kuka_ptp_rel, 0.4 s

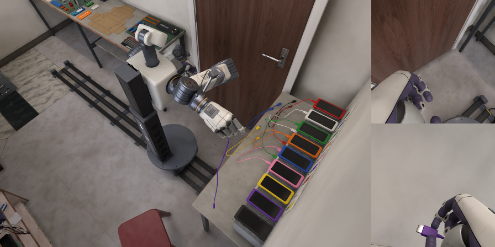R joints 160 41 2 79 -61 -92 -42, -91 -714 1432, 25 -60 -76, -22 -80 56, 4, tips 18 33 107, 19 59 109, 6 45 62, -10 43 56, -22 42 51. L joints 15 27 -27 126 52 -96 54, 365 63 789, -51 -44 -74, -86 21 46, 14, tips 17 -26 106, 17 -67 108, 7 -43 74, -10 -40 66, -21 -39 60. Torso joints 610. Base. Camera -436 -925 2104, 31 45 -84, 72 -68 -10

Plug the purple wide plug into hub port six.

R: PTP_REL {A1 -2.54, A2 5.43, A3 5.72, A4 10.07, A5 3.18, A6 -1.12, A7 -9.14}
R: GRIP(0.5)
L: PTP_REL {A1 -0.06, A2 0.05, A3 0.06, A4 0.00, A5 0.04, A6 0.05, A7 -0.06}
L: GRIP(14.5)
